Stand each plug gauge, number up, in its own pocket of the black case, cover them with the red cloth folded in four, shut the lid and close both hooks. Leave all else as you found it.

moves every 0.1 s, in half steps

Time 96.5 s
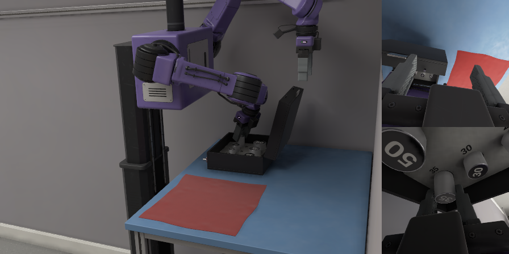C517 R543639663473590534422500438034e537567566 L589565591500600500463500407094e546486659

R500516500
R500514500
R500514500
R500514500
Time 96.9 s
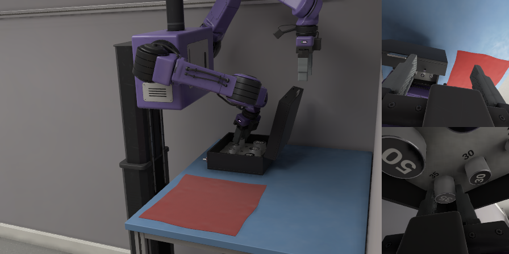C517 R543641663473590534422500438034e537568567 L589565591500600500463500407094e546486659

R500514500
hold
hold
hold
R500498500
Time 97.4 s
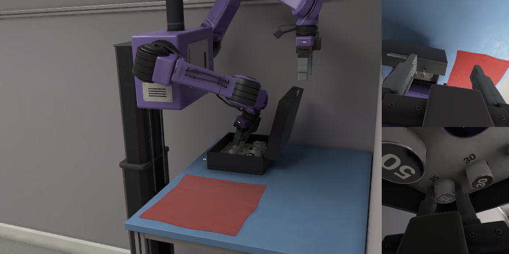C517 R543643663473590534422500438034e536569567 L589565591500600500463500407094e546486659

hold
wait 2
R500500500500500500510
R500500500500500500509
hold
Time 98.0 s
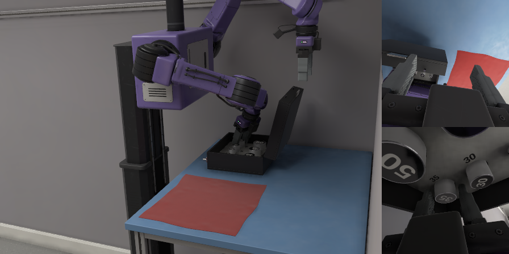C517 R543643663473590534422500438044e536569567 L589565591500600500463500407094e546486659

hold
hold
R500490498
R503478494500500500503
R508462489496500497500
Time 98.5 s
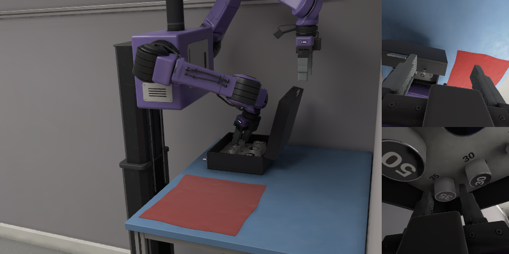C517 R543641663473590534422500438046e537569567 L589565591500600500463500407094e546486659

R510450485491500493512
R515440484477500480500
R515434482464500470508
R510434489457500465500
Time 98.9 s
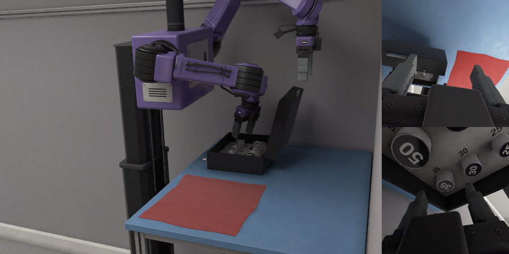C517 R545632660482596523421500438066e539560567 L589566591500600500463500407094e546486659

R503440496455500465504
R497450504462500468500
R495462505469500475500
R495476503480500483500
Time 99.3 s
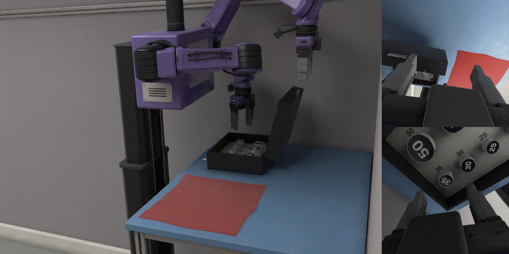C517 R545625661497600503421500438070e540546578 L589565591500600500463500407094e546486659

hold
hold
hold
hold
B499500502
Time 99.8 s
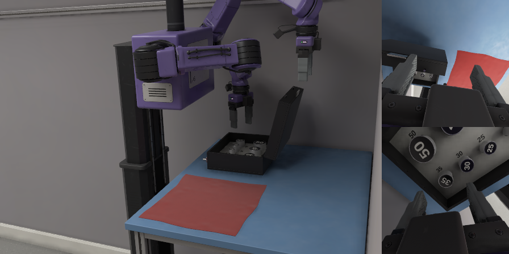C517 R545624661500600500421500438070e540543581 L589566591500600500463500407094e546486659

B495500510
B489500524
R495500503 L497498504 B482499539
B476499553
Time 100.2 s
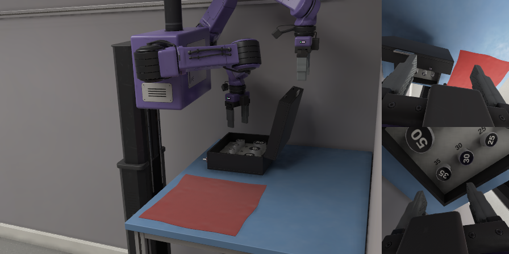C517 R540624665500600500425500434070e539543586 L588566598500600501468501405094e541486664

B471498564
L497498506 B467498573
R498498502 B464497578
B463497580
